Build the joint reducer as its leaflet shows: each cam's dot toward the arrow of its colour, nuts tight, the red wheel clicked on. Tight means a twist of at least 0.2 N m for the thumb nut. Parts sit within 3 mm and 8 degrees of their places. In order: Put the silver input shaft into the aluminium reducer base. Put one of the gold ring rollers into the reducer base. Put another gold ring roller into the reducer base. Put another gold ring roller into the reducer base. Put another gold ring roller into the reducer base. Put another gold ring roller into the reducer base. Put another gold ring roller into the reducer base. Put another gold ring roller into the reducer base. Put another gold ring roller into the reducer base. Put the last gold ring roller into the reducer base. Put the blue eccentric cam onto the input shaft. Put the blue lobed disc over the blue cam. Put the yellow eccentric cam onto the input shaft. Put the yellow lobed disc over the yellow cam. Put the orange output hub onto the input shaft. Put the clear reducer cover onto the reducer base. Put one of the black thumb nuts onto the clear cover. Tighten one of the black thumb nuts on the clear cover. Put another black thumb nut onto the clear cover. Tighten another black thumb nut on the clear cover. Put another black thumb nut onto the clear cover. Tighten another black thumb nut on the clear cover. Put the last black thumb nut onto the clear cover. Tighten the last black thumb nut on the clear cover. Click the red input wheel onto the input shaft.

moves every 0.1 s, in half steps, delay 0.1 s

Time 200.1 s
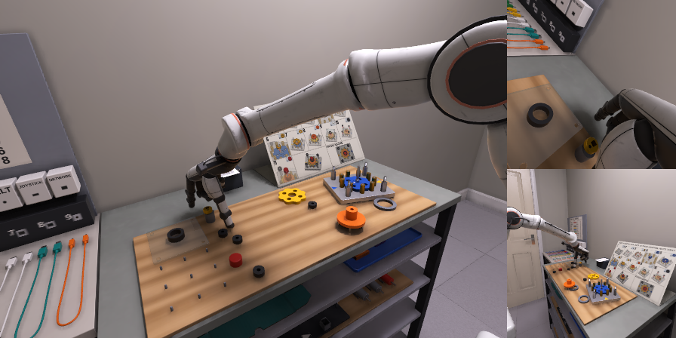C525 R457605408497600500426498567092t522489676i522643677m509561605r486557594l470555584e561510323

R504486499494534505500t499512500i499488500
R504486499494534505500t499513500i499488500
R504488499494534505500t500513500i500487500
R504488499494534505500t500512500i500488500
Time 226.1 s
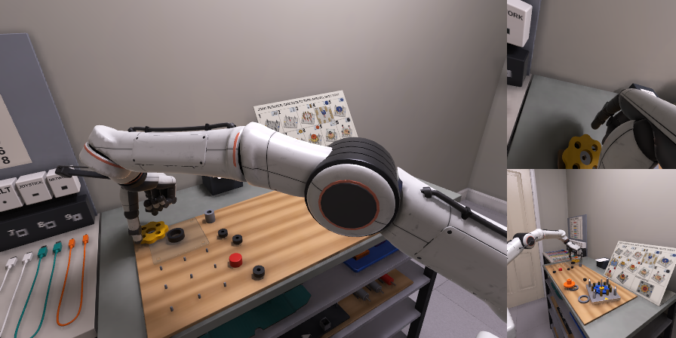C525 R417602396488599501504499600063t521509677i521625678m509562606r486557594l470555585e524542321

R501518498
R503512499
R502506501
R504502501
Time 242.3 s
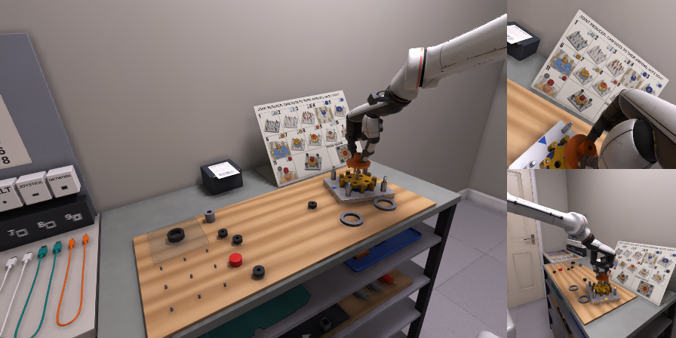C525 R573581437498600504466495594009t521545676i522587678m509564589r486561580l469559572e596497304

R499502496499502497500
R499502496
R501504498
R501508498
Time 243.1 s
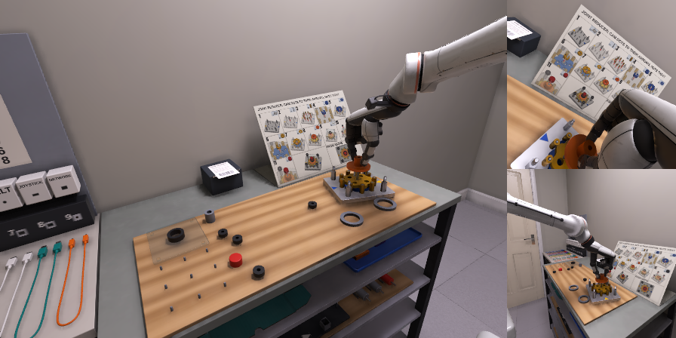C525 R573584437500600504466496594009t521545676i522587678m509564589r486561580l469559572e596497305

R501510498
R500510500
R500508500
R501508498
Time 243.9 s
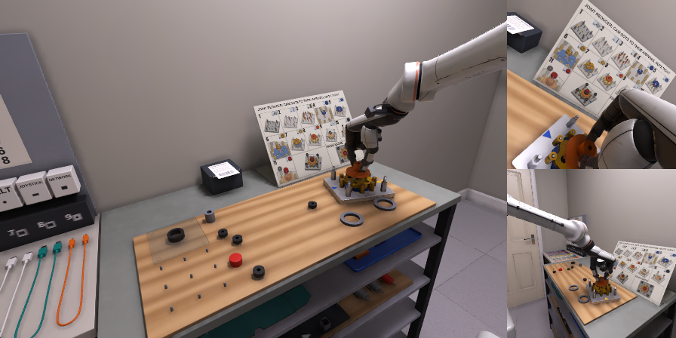C525 R573589437499600504466497594009t521545676i522587678m509564589r486561580l469559572e596497306

R501510498
R501508498500498500500
R501508498500496500500
R501508498
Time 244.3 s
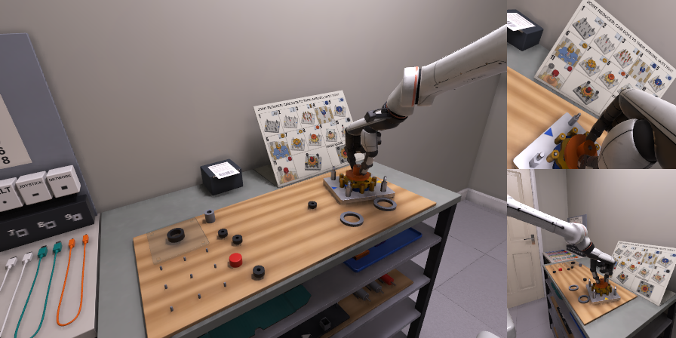C525 R573591437500600503465497594009t521545676i522587678m509564589r486561580l469559572e596497307

R501510498
R502508501
R500508500
R501504498
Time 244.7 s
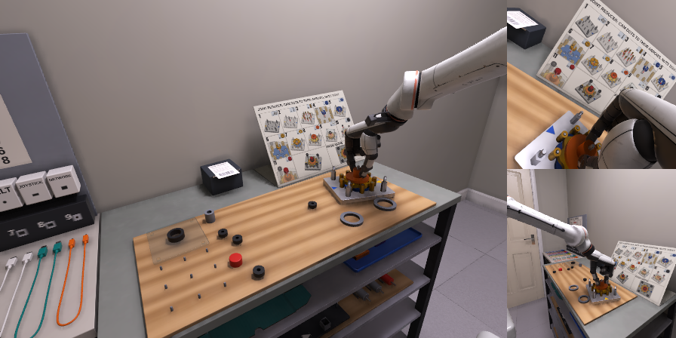C525 R573594437500600503465497593009t521545676i522587678m509564589r486561580l469559572e595497308

hold
hold
Rt502520494i503481494
Rt501509498i502491498
R500498500t500499500i500501500
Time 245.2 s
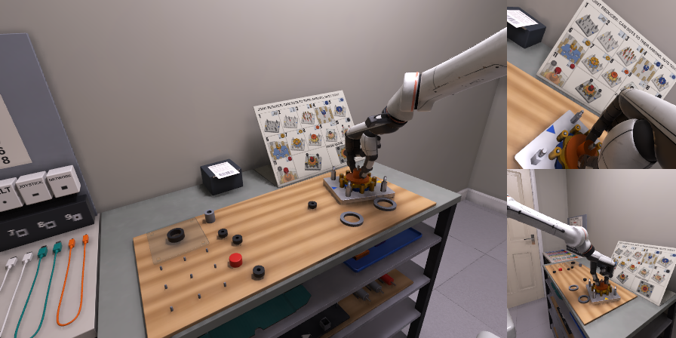C525 R573594437499600503465497594010t521545676i522587678m509564589r486561580l469559572e596497308

R500492500
R500468500t500498500i499501500
R495440496t500498500i499502500
R471438487500496500500t500497500i499504500
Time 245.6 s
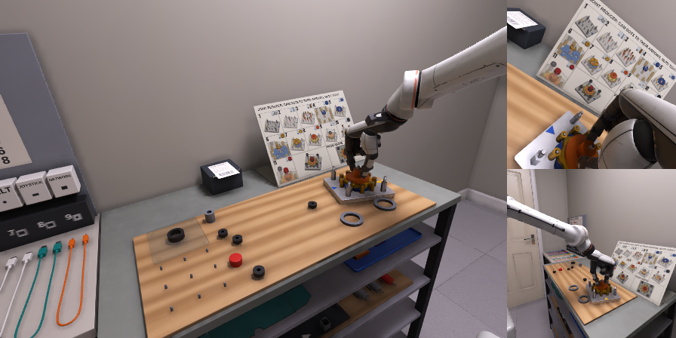C525 R573590437499600504465496594013t521542677i522590678m509564589r486561580l469559572e596497306

R440456477500492500500t500491500i500510500m500498507r500497504l501497504
R417476470498490499500t500486500i500514500m500499506r500497509l501496505
R406488466498488499500m500498511r500498506l500499506
R402496465498488499500m500500506r500499504l500499504
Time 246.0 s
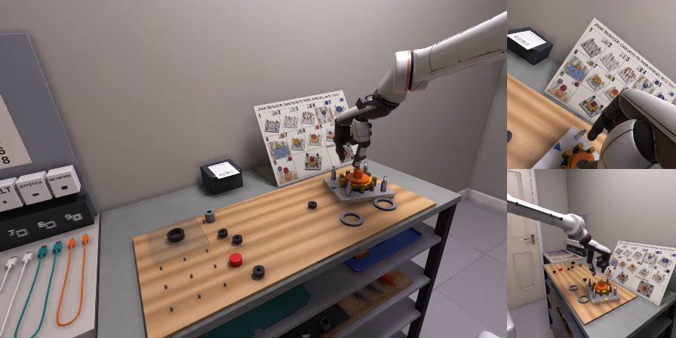C525 R559581432500600503459497591029t521532677i521601678m509563594r486558586l469556577e594496302

R401500463498490499500m500500508r500500503
R401502463499492502500m500500506l501500502
R401502463499492502500r500500503l501500502
R404504464499490502500r500500503l501500502
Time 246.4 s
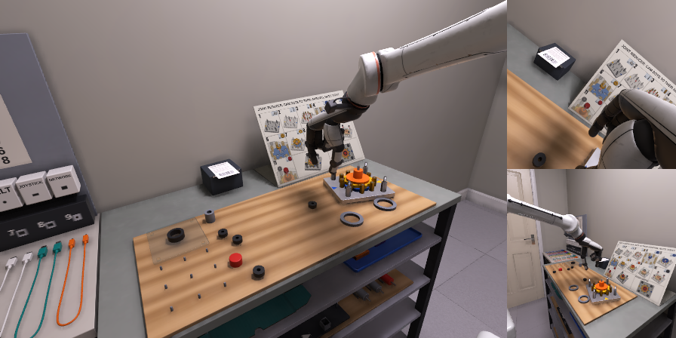C525 R537582424501600503453498588035t521528677i521605678m509562604r486558589l469556580e592496301

R402506465499490502500r500500503l500500502
R402508465499492502500r500500503l500500503
R404506464499492502500
R403506463499490502500l501500502
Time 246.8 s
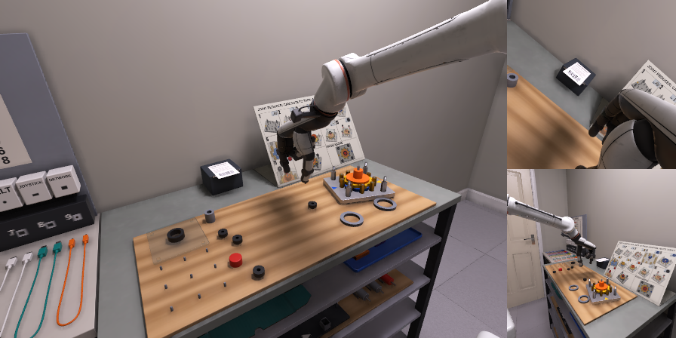C525 R515583417501600502447498585035t521527677i521605678m509562605r486558593l469556583e588497304

R404508464499492502500
R402510465499492502500
R401510463497490501500
R402510465499492504500
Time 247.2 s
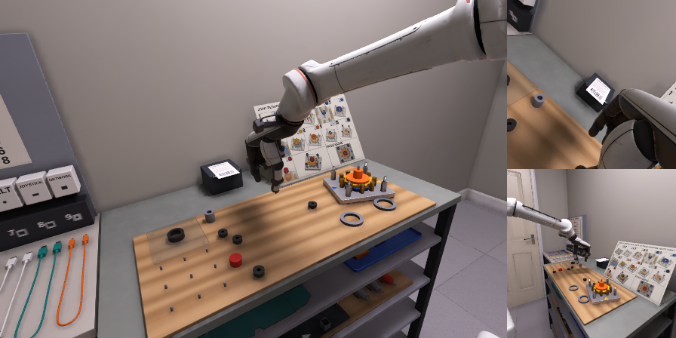C525 R494585409501600502442499581035t521527677i521605678m509562605r486558594l470556585e581499308

R404510466499492504500
R404510464499492502500
R403512463499492502500
R404512466499490502500
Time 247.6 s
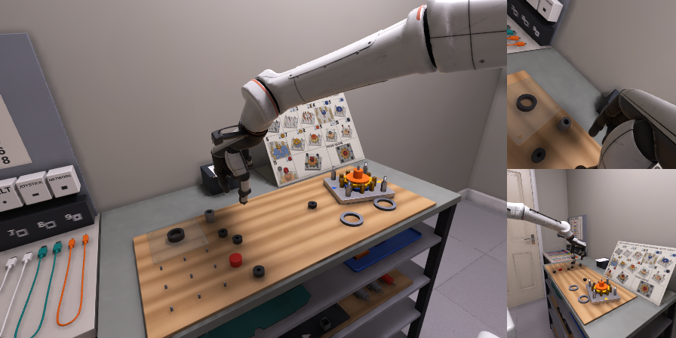C525 R472588401501600501437500578035t521527677i521605678m509562605r486558594l470556585e571502312

R406514466499490502500
R406518464499492504500
R408522465499492504500
R423524472499492502500
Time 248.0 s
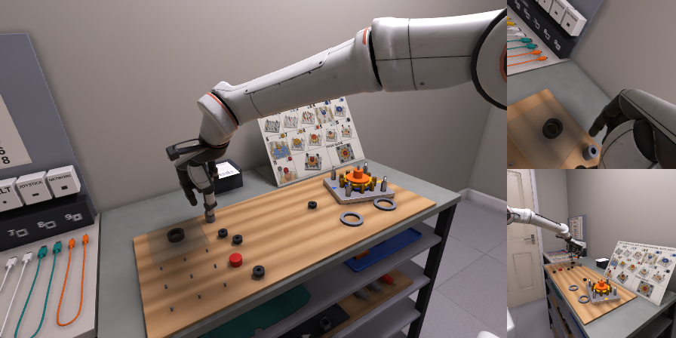C525 R451592394501600500432501573035t521527677i521605678m509562605r486558594l470556585e559508316

R438526478501492503500
R459530485
R478530491
R494518498
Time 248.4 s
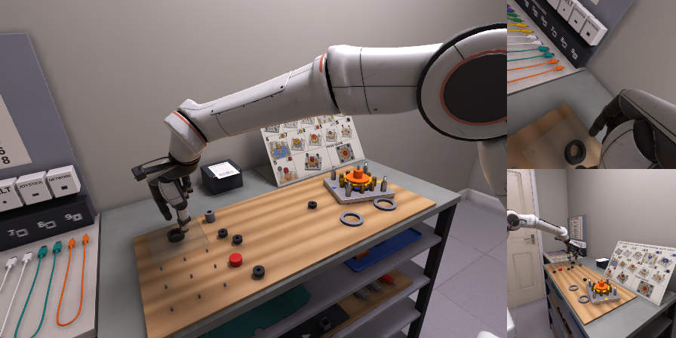C525 R438599389502600500429501570035t521527677i521605678m509562605r486558594l470556585e551513318

R500506500
R502498501499500502500
hold
hold
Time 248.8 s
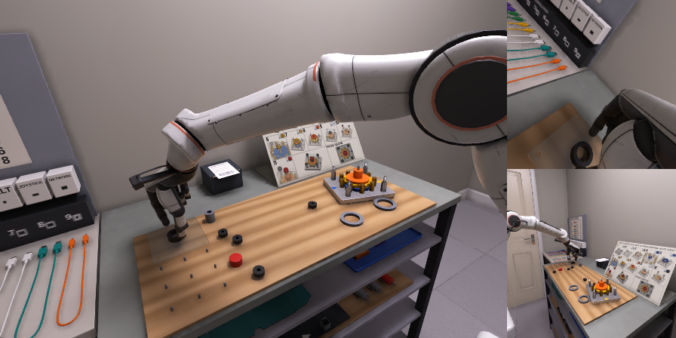C525 R437601389501600500429500570035t521527677i521605678m509562605r486558594l470556585e551513318

hold
hold
R504496501
R506494502
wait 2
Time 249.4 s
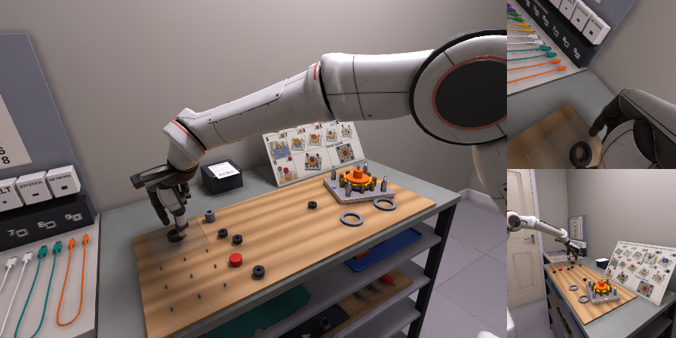C525 R437600389500600500429500570035t521527677i521605678m509562605r486558594l470556585e552513318

hold
R503506499
R503514499
R503518499
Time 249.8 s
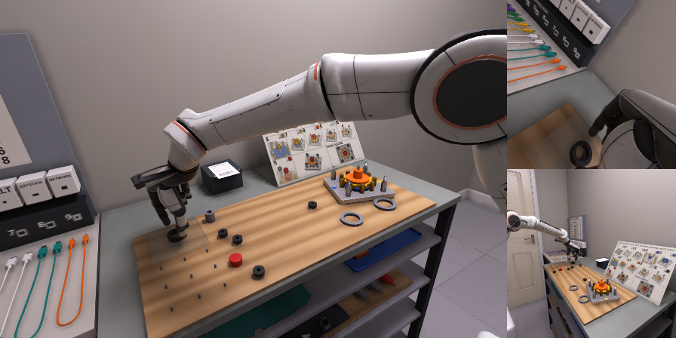C525 R438602389501600500429500570035t521527677i521605678m509562605r486558594l470556585e551513318

R502516501
R502514501
R502508501
R504502499
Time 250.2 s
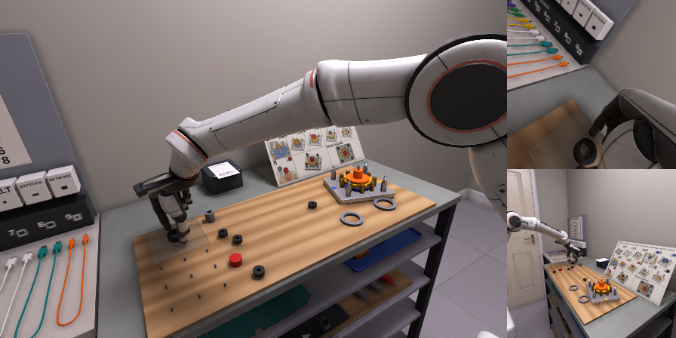C525 R437605389500600500429500570035t521527677i521605678m509562605r486558594l470556585e550513318

R504500499
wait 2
Rt500506500i500494500
Rt500512500i500488500
Rt500512500i500487500
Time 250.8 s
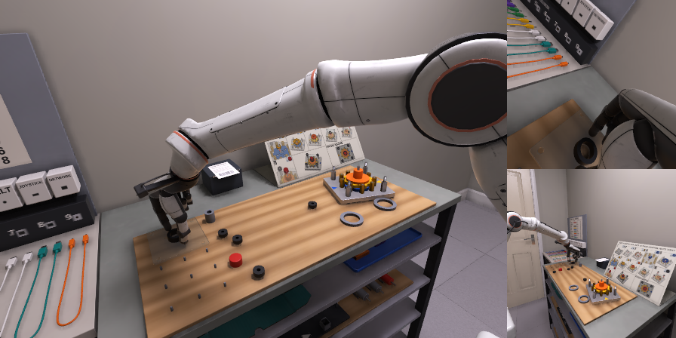C525 R437605389500600500429500570031t521530677i521603678m509562605r486558594l470556585e551513318

Rt500503499i500495499
Rt501509497i501492497m500500497r500500497l500500498
Rt502518495i503484495m500499495r500500496l501500496
Rt502521495i503481495r500500496
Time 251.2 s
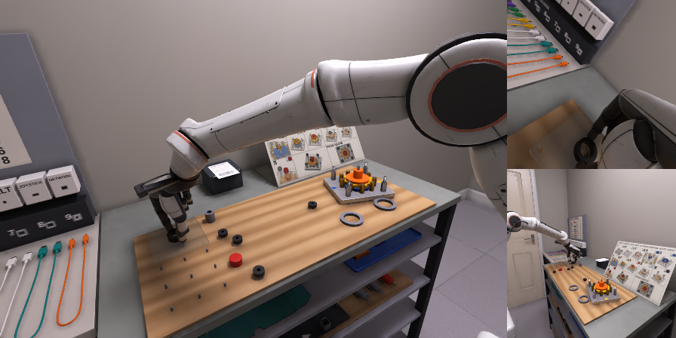C525 R438605389500600500429500570022t521535676i522595677m509562604r486558592l470556583e551513318

Rt502521495i503481495m500500495r500500496l501501496
Rm500500495r500500496l501501496
R501492498t502521495i502481495r500500496
R501480498m500500496r500501496l500501497
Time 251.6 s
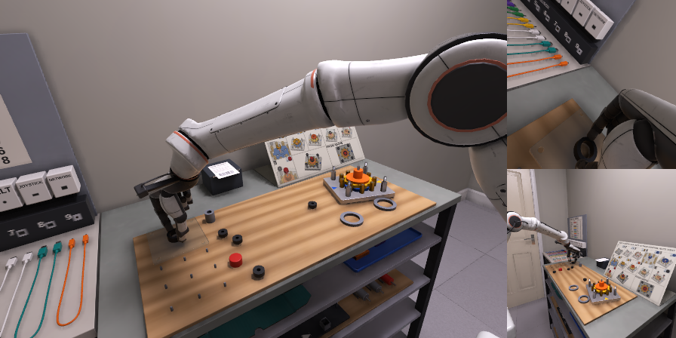C525 R438605389500600500429500571020t521537676i522595677m509561597r486557587l470557578e551513318

R502460501m500500496r500501496l500501497
R506442502
R510426501i503480495m500501496r499501496l500501497
R517408505500502500500
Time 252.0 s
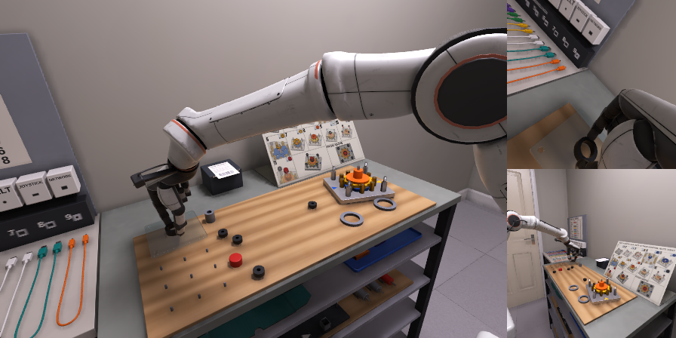C525 R438597389500600500429500571020t522537676i522595677m509561593r486558583l470558575e553511317

R529400509500504500500
R543404516500504500500m500502498r500502498l500501499
R559412520498504499500
R574426525498506499500
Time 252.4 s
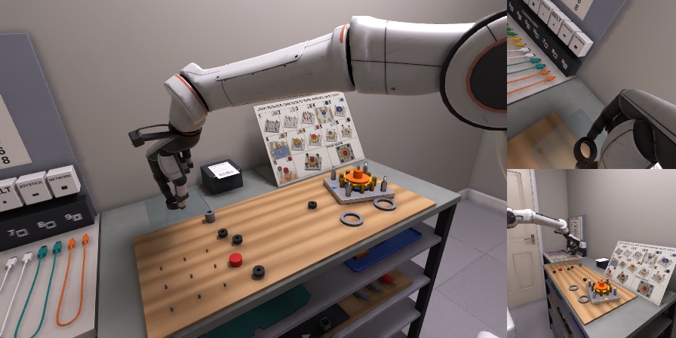C525 R445576392500600501431499572021t521537676i522595678m509563589r486560580l469559573e560507315

R587442531501508498500
R594456534501508498500
R597472532498506499500
R602482536499508497500
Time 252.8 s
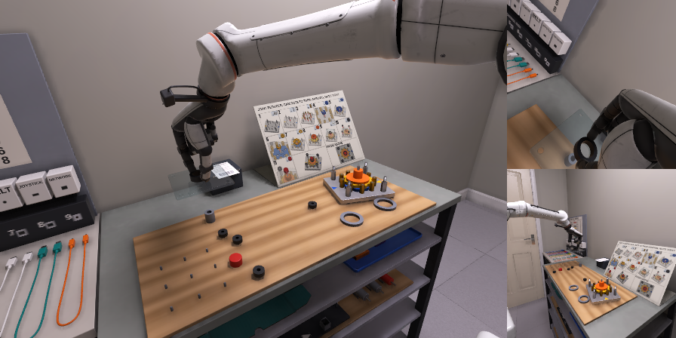C525 R463565398500600500435499576021t521537676i522595678m509564589r486560579l469560572e572501311

R602488536501508498500
R602494536501506498500
R604500535499506497500
R600504535499508497500
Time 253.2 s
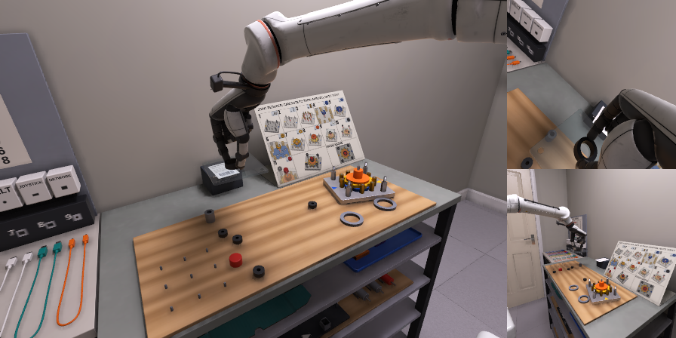C525 R485564406499600500439499579021t521537676i522595678m509564589r486560579l469560572e582498307

R602508536501508498500
R602508534501506498500
R599510533501506498500
R598512535501508498500
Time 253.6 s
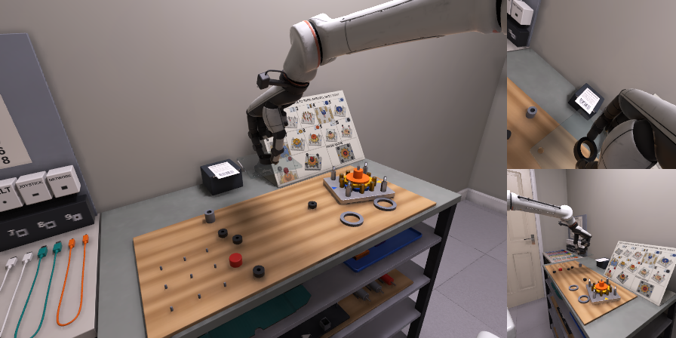C525 R507566414499600500443500582021t521537676i522595678m509564589r486560579l469560572e589497303

R602514536501508498500
R601514534501506498500
R597516532501506498500
R598518535499508497500
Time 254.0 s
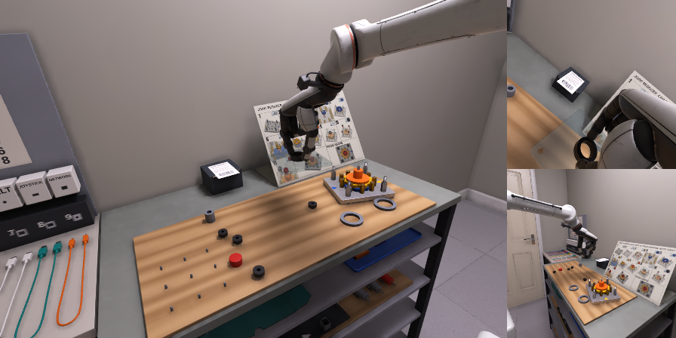C525 R528569421499600500447500585021t521537676i522595678m509564589r486560579l469560572e592496301

R600518535499508497500
R600518535501508498500
R597518532501508498500
R597520532501508498500
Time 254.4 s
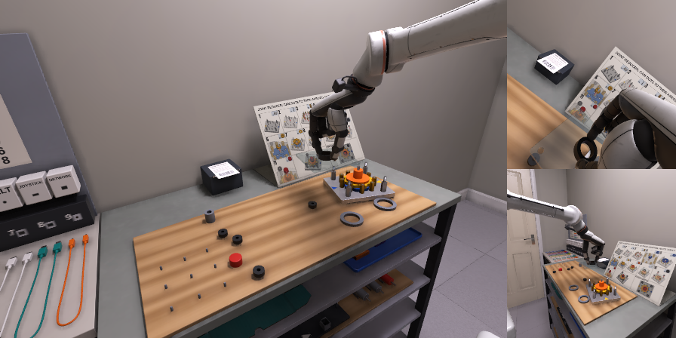C525 R550573429499600500452500588021t521537676i522595678m509564589r486560579l469560572e594496303

R591522531501508498500
R580522527501506498500
R560522521501504498500
R544524514
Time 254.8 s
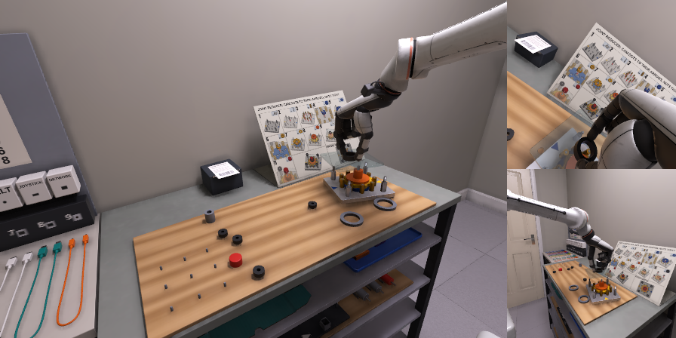C525 R568579436500600499456500590021t521537676i522595678m509564589r486560579l469560572e596497307

R523528507501502498500
R510530503
R503522499
R501508498
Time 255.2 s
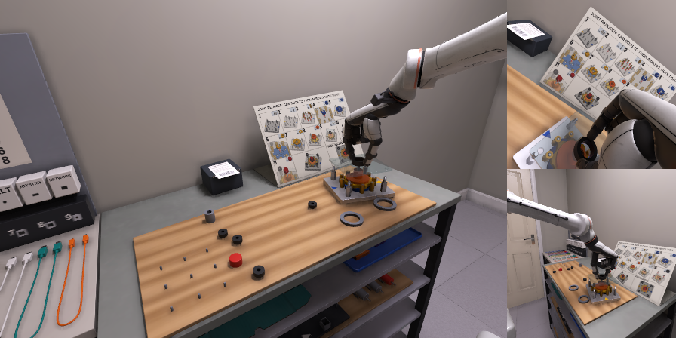C525 R573585438500600499457501590021t521537676i522595678m509564589r486560579l469560572e596497309

hold
hold
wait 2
R497498497
hold
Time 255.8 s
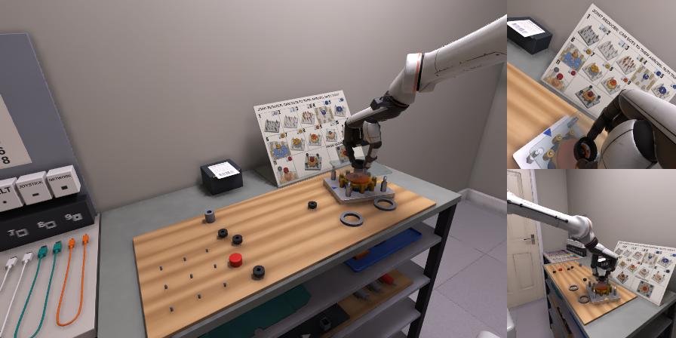C525 R573586438500600499457501590021t521537676i522595678m509564589r486560579l469560572e596497309

hold
hold
R501500496501502503500
R501502496
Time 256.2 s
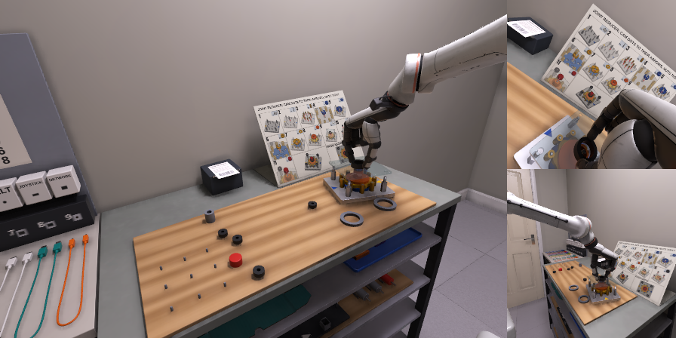C525 R573586437500600500458500591021t521537676i522595678m509564589r486560579l469560572e596497309

R503504497501502503500
R503506499
R501508498
R499510497
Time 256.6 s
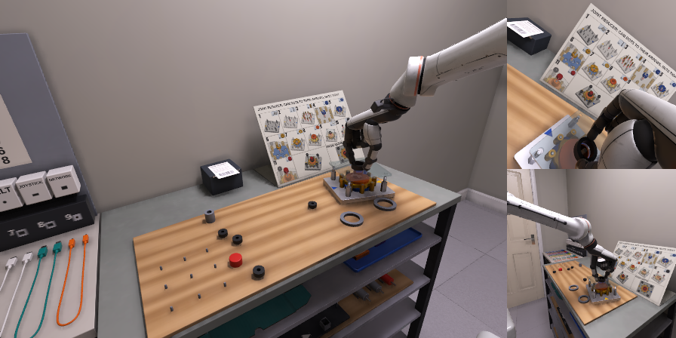C525 R573587437499600500459499591021t521537676i522595678m509564589r486560579l469560572e596497309

R499510497
R501510498
R501508498
R501508498
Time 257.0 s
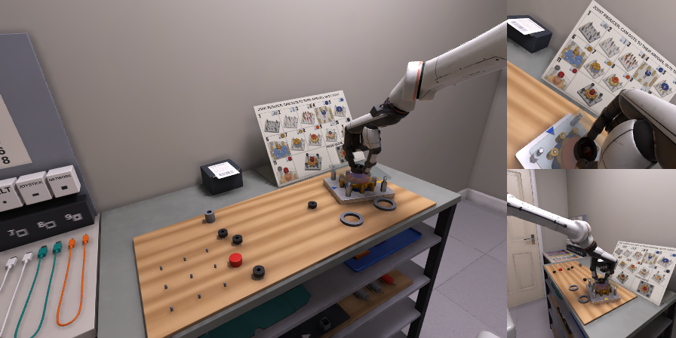C525 R573590437499600500459499591021t521537676i522595678m509564589r486560579l469560572e596497309

R501508498
R501510498
R500510500
hold
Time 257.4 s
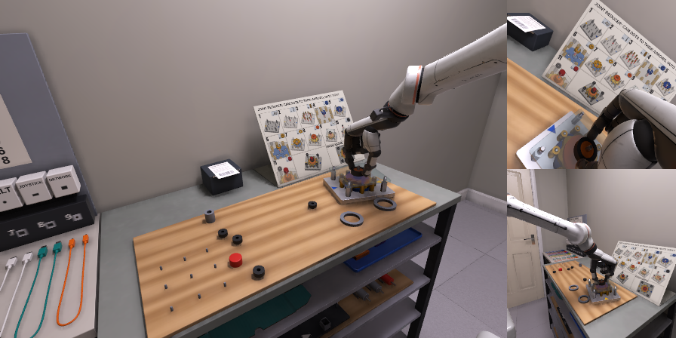C525 R573593437499600500459499591021t521537676i522595678m509564589r486560579l469560572e596498310

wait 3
Rt502510498i501490498
Rt500499500i500499500
Ri500501500
R501492498t500498500i500501500
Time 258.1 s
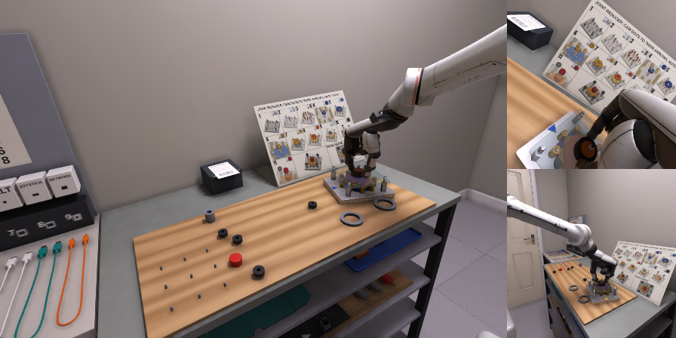C525 R573593437499600500459499591023t521536676i522596678m509564589r486560579l469560572e596498310

R501474498t500499500i500502500
R501456498t500498500i500502500
R501466498t500494500i500507500m500498506r500500504l501497503
Rm500497510r500498505l500498504
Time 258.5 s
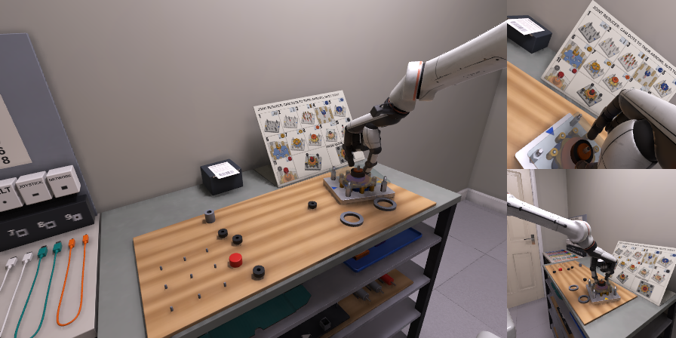C525 R573587437499600501459499591026t521534676i522598678m509564589r486560579l469560572e596497308

Rm499498512r500498510l501497508
Ri499502500m499500509r500498508l500499505
R497496497t500503500i499497500m499501507r500499509l501498508
R484486491500496500500t500505500i499495500l501499505
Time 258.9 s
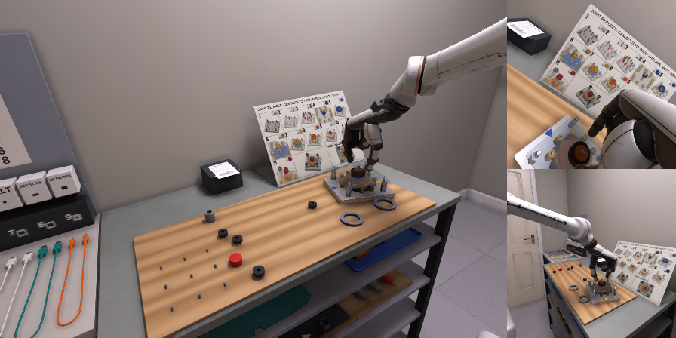C525 R573587437499600500459499591033t521529676i522604678m509562602r486558590l469556580e596497308

R468480482500492500500i500495500m500500503
R445486468501488498500t500504501i500494500
R423498457500484500500i500494500
R409506450500482500500t500503500
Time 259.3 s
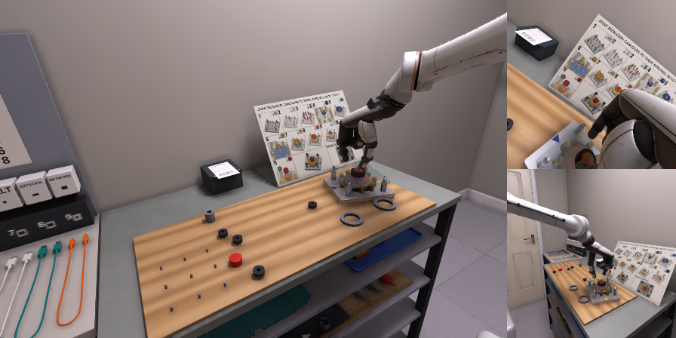C525 R564584432500600501452499588025t521534677i522599678m509561605r486557594l470555584e595497304

R405514449500482500500t500503499i500496499m500501500
R407524450500482500500t501510498i501490498m500500497r500500497l500501498
R411534451497484501500t500501500i499500500m500501500r500499500l500501500
R425546458497486501500m500500501l500500501
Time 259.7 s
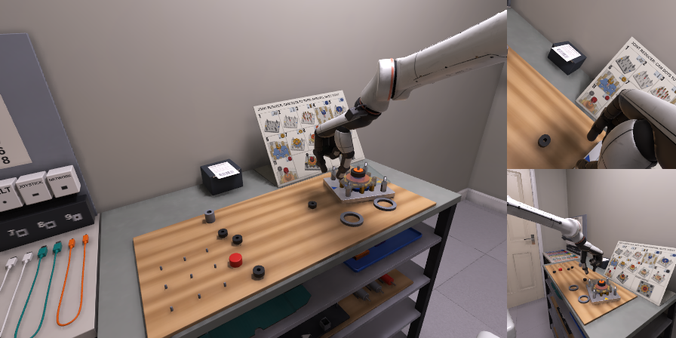C525 R543588421501600501441500581014t522541676i522591677m509562604r486558593l470556583e593496301

R445554468499488502500i499505501
R468554482499492502500
R486546491r500501500
R497528497
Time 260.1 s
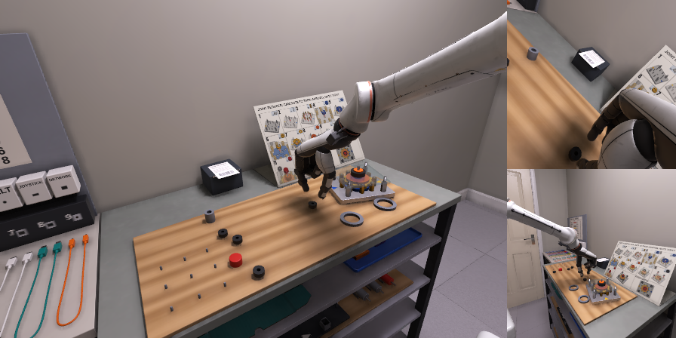C525 R533599416501600500435501576019t522538677i522595678m509562605r486556594l470555585e591497304

hold
hold
hold
R502508501
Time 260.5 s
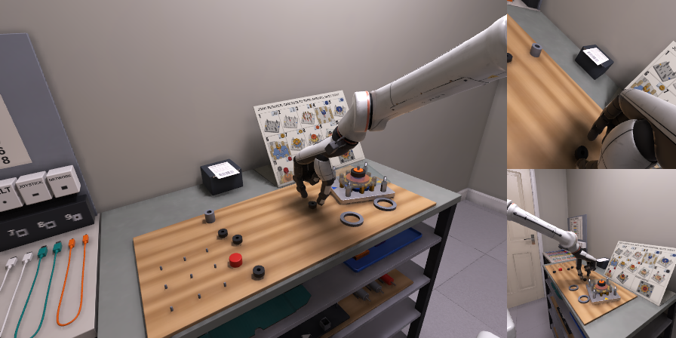C525 R533602415501600500435501576020t521538677i522595678m509562605r486557594l470555585e591497305

R500516500
R500520500
R501518498
R503514499
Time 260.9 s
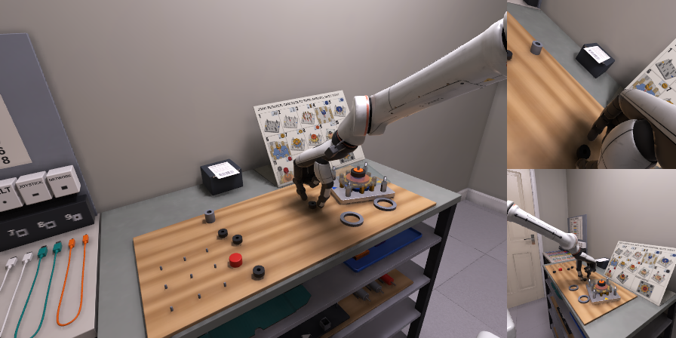C525 R532605416501600500435501576020t521538677i522595678m509562605r486557594l470555585e591497306

R502508501
R500504500
hold
hold
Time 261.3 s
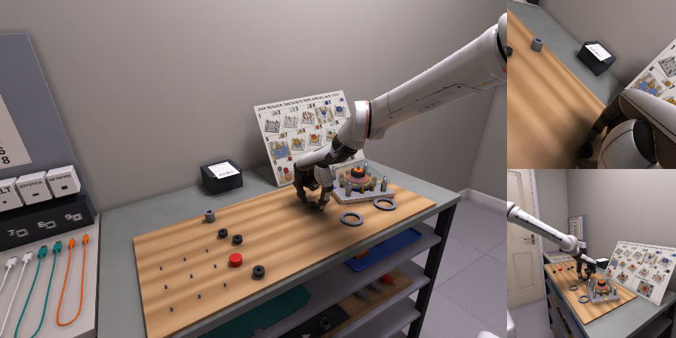C525 R533607416500600500435500576019t521538677i522595678m509562605r486557594l470555585e591497307

Rt500505500i500495500
Rt500511500i501489500
Rt500512500i501488500
R501502496500500500500t500502499i500497499l501500499
Rt500504498i500494497m500500497r500500497l501500497
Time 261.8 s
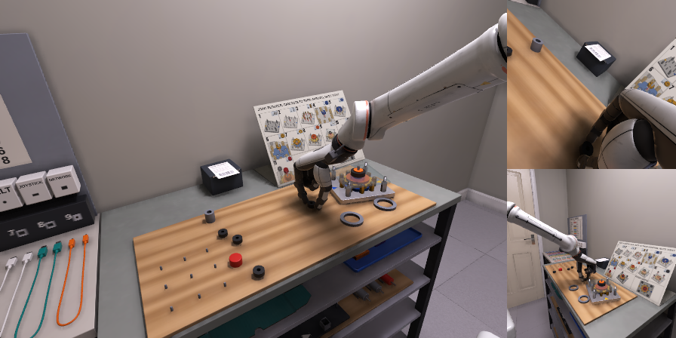C525 R532606416500600500435500576009t521545677i522589679m509562605r486557594l470555585e591497307

Rt501506498i501493497m500499495r500500496l501501496
Rm500499495r500500496
Rm500500495r500500496l501501496
Rm500500495r500500496
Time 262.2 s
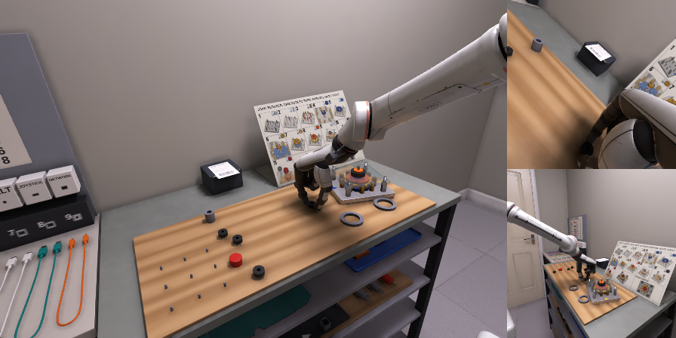C525 R533607416500600500435500576008t521545676i522588678m509561601r486557590l470556581e591497307

R501494498r499500496l501501497
R501482498m500500496r499501496l500501497
R502464501m500500496r500501496l500500497
R505448506m500500496r500501496l500500497
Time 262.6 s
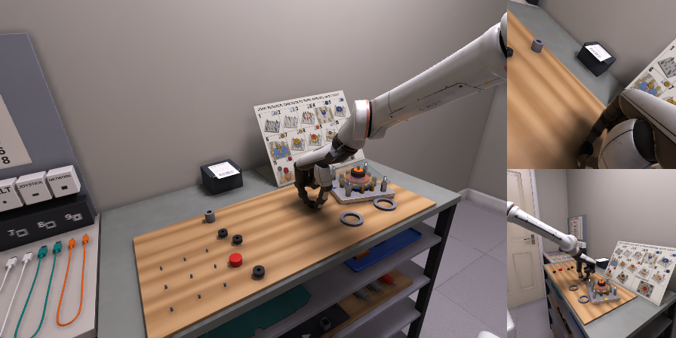C525 R532604415500600500435500576009t521545676i522588678m509562596r486558585l470558577e591497305

R515438519m500500496r500501496l500501497
R530434539
R545442558m500501497r499502498l500501498
R553454571
